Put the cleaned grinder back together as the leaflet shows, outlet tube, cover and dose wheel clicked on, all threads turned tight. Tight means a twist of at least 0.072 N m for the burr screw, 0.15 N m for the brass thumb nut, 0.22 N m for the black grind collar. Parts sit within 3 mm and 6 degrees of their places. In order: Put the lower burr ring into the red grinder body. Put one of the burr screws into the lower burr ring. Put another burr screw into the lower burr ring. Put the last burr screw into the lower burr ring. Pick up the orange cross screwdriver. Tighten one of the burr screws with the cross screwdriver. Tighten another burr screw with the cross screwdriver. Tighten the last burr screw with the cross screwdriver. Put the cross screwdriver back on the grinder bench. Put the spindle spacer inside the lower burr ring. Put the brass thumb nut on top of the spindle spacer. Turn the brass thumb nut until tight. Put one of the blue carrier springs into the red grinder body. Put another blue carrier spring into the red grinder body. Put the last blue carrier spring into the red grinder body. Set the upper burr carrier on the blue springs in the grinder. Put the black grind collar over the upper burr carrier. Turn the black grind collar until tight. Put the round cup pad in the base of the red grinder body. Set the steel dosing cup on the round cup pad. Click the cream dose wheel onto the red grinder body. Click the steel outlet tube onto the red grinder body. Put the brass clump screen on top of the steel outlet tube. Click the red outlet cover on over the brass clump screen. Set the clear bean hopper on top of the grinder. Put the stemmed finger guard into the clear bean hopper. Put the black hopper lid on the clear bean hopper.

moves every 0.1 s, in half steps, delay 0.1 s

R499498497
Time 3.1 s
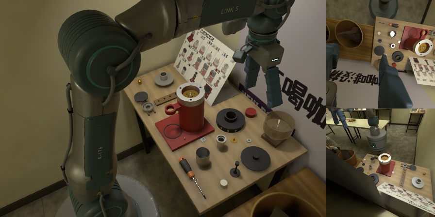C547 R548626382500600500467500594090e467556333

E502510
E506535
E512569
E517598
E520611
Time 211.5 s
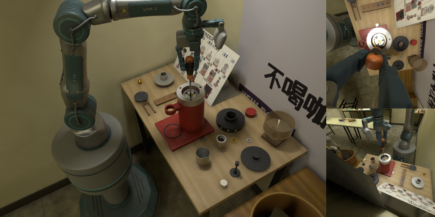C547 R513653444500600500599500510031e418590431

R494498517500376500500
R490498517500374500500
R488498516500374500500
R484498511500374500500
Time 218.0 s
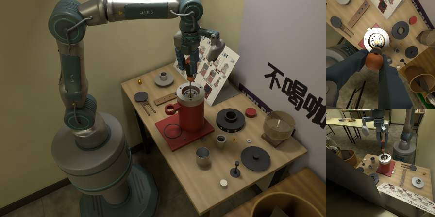C547 R510655441502600501581499441031e415589430

hold
hold
hold
hold
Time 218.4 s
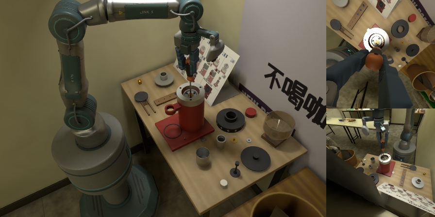C547 R511655442502600501579499439031e415589430

hold
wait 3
R497484500
R499468498
R509448495498490501500
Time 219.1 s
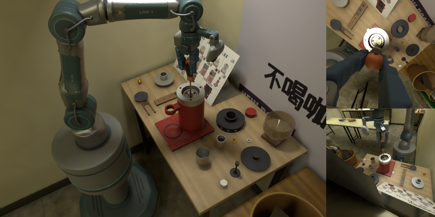C547 R511655442502600501579499439031e415589430

R525448493500476500500
R555462484500454500500
R578480477500434500500
R589508474500420500500
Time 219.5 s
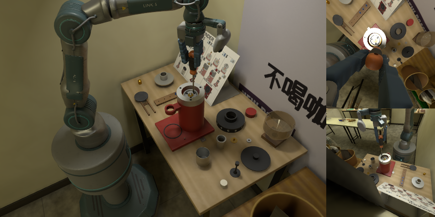C547 R516646440501600500588499452031e421591430

R585530475500412500500
R575544476500406498500
R567550479500404498500
R560554484500402498500
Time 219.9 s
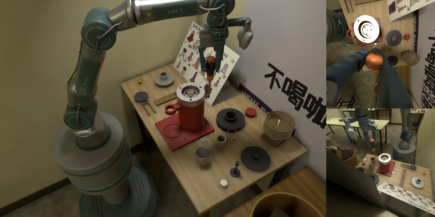C547 R533651435500600501600500510031e439598430

R556556484499402498500
R553558485499402497500
R551558486499400497500
R549562487500400497500
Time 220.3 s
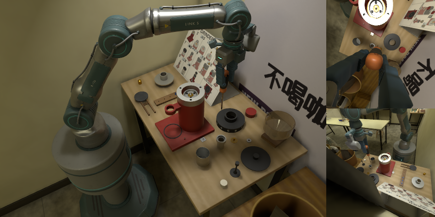C547 R545662432500600500571500570031e450605429

R547564486499402498500
R545568487499402498500
R544568487499402498500
R545572487500404498500
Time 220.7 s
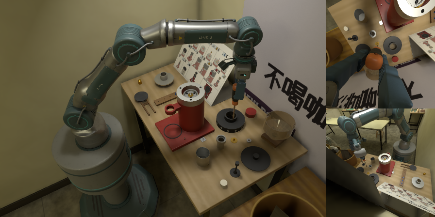C547 R556676429500600500510499599031e460613427

R543576487498408498500
R542582489499416498500
R538578492499426497500
R530566492500444500500
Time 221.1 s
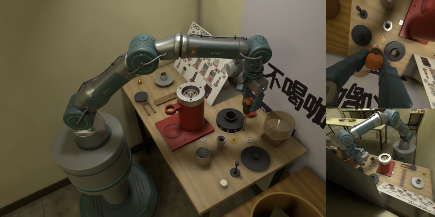C547 R565692426501600501449500586031e469623426

R520550493500462500500
R511530497499478499500
R503514500500488497500
R499502501
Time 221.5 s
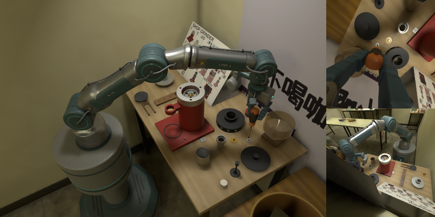C547 R571703425501600501425500566031e475630425

hold
hold
hold
hold
hold
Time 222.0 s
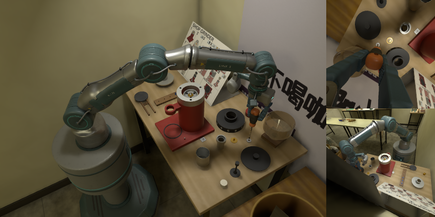C547 R571704425501600501424500565031e475630425

hold
R500506503
R502514506
R501518504498500501500
R498514504
R496512501
